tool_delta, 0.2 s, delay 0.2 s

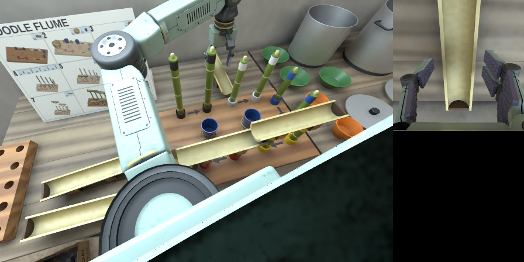R 91 433 567, 0 100 0, -96 0 -26, 76. Base. Head -26 60. Camera 501, 0 87 50, 100 0 0

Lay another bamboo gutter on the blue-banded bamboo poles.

R500500522500500500500
